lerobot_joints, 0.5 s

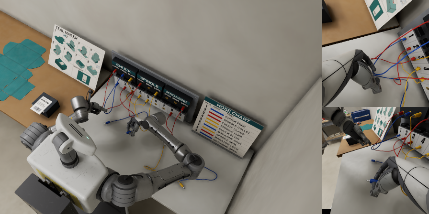R joints 58 41 -71 108 94 -51 25, 480 20 103, -64 18 -75, 51 83 -23, 0, tips 18 39 122, 19 62 122, 7 48 68, -11 46 60. L joints 4 28 -19 138 22 -98 140, 514 220 130, 47 -69 -55, -19 -68 71, 12, tips 16 -31 122, 18 -71 123, 7 -47 80, -11 -44 71. Torso joints 774. Base. Camera -201 -482 1715, 49 23 -84, 53 -84 8
{"right_j1.pos": 58.1, "right_j2.pos": 41.3, "right_j3.pos": -70.9, "right_j4.pos": 108.4, "right_j5.pos": 94.0, "right_j6.pos": -50.8, "right_j7.pos": 25.2, "right_grip.pos": 0, "right_thumb_x.pos": 17.8, "right_thumb_y.pos": 38.7, "right_thumb_z.pos": 121.5, "right_index_x.pos": 19.0, "right_index_y.pos": 62.0, "right_index_z.pos": 122.5, "right_middle_x.pos": 7.1, "right_middle_y.pos": 48.2, "right_middle_z.pos": 67.7, "right_ring_x.pos": -10.7, "right_ring_y.pos": 46.1, "right_ring_z.pos": 60.3, "left_j1.pos": 3.9, "left_j2.pos": 28.3, "left_j3.pos": -18.9, "left_j4.pos": 138.3, "left_j5.pos": 21.7, "left_j6.pos": -98.4, "left_j7.pos": 139.6, "left_grip.pos": 11, "left_thumb_x.pos": 16.4, "left_thumb_y.pos": -30.9, "left_thumb_z.pos": 122.1, "left_index_x.pos": 18.2, "left_index_y.pos": -70.6, "left_index_z.pos": 123.3, "left_middle_x.pos": 7.0, "left_middle_y.pos": -47.2, "left_middle_z.pos": 79.8, "left_ring_x.pos": -10.6, "left_ring_y.pos": -43.5, "left_ring_z.pos": 71.1, "t1.pos": 774.5, "forward.pos": 0.0, "left.pos": 0.0, "turn_left.pos": 0.0}

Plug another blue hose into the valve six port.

{"right_j1.pos": 54.5, "right_j2.pos": 48.4, "right_j3.pos": -72.1, "right_j4.pos": 120.0, "right_j5.pos": 69.5, "right_j6.pos": -49.6, "right_j7.pos": 72.9, "right_grip.pos": 0, "right_thumb_x.pos": 18.8, "right_thumb_y.pos": 51.3, "right_thumb_z.pos": 117.1, "right_index_x.pos": 21.0, "right_index_y.pos": 50.0, "right_index_z.pos": 116.4, "right_middle_x.pos": 7.1, "right_middle_y.pos": 48.0, "right_middle_z.pos": 67.5, "right_ring_x.pos": -10.7, "right_ring_y.pos": 45.7, "right_ring_z.pos": 60.4, "left_j1.pos": 3.9, "left_j2.pos": 28.3, "left_j3.pos": -18.9, "left_j4.pos": 138.3, "left_j5.pos": 21.6, "left_j6.pos": -98.5, "left_j7.pos": 139.7, "left_grip.pos": 11, "left_thumb_x.pos": 16.1, "left_thumb_y.pos": -30.6, "left_thumb_z.pos": 122.0, "left_index_x.pos": 17.5, "left_index_y.pos": -70.7, "left_index_z.pos": 123.7, "left_middle_x.pos": 7.0, "left_middle_y.pos": -47.3, "left_middle_z.pos": 80.0, "left_ring_x.pos": -10.7, "left_ring_y.pos": -43.9, "left_ring_z.pos": 71.4, "t1.pos": 774.5, "forward.pos": 0.1, "left.pos": 0.0, "turn_left.pos": 0.0}
